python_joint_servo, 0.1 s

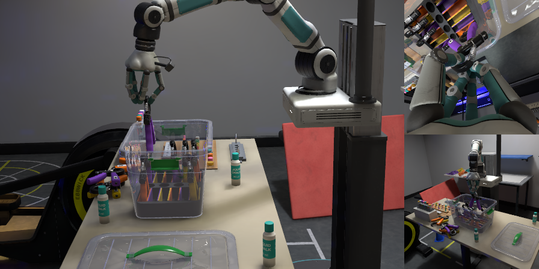R joints -30 36 68 -5 67 28, 657 326 361, 17 0 -98, 98 7 17, 19, tips 0 -34 146, 7 -4 147, 8 8 148, -4 7 151, -5 -5 150. Torso joints 691. Base. Camera 452 2100 718, 1 -97 -26, -100 0 -3
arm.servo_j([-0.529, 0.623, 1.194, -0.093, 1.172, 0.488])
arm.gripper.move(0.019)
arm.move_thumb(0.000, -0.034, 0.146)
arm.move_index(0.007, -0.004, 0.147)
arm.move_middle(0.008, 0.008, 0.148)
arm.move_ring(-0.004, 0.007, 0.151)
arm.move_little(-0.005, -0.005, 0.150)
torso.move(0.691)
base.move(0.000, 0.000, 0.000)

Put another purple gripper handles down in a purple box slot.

arm.servo_j([-0.535, 0.609, 1.231, -0.108, 1.137, 0.510])
arm.gripper.move(0.004)
arm.move_thumb(0.000, -0.031, 0.145)
arm.move_index(0.000, 0.000, 0.143)
arm.move_middle(0.002, 0.002, 0.144)
arm.move_ring(0.001, -0.002, 0.145)
arm.move_little(0.003, 0.001, 0.146)
